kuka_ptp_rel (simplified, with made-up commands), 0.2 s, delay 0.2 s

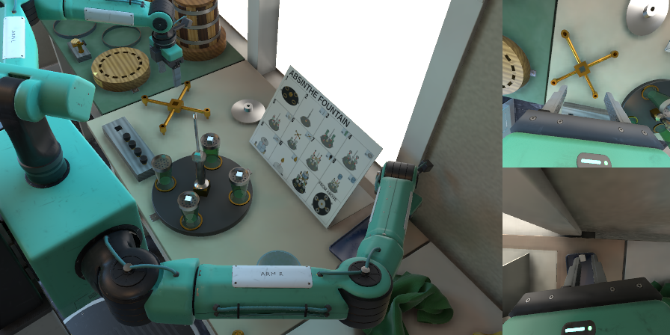R joints 90 43 -103 73 -95 59 -153, 777 -334 71, 34 4 -94, 11 -99 0, 21. L joints 119 65 -122 106 100 -82 37, 545 399 171, 0 0 -100, 0 -100 0, 74. Torso joints 588. Base. Camera -41 -707 1174, 42 50 -76, 78 -63 1

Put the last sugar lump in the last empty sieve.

R: PTP_REL {A1 -1.48, A2 -0.84, A3 -0.32, A4 -0.71, A5 -0.89, A6 -1.35, A7 1.09}
R: GRIP(28.5)
L: PTP_REL {A1 0.03, A2 0.00, A3 0.01, A4 0.05, A5 -0.01, A6 -0.02, A7 0.05}
